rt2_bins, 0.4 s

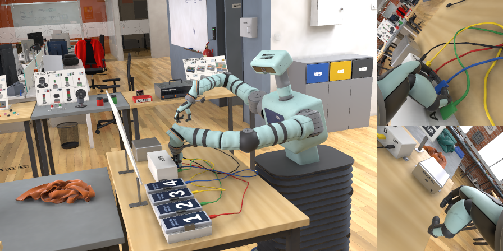R 498 -331 131, 0 1 -100, 100 0 0, 14, tips 14 21 90, 14 58 91, 6 36 62. L 628 37 34, -1 9 -100, 2 100 9, 5, tips 17 -26 91, 15 -50 92, 5 -37 53. Base. Camera 1010 1603 696, -26 -92 -28, -96 28 -5

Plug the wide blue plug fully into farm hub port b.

0 128 128 128 128 128 128 211 128 128 128 128 128 128 128 128 128 122 127 128 128 128 128 255 128 128 128 128 128 128 128 128 128 128 128 128
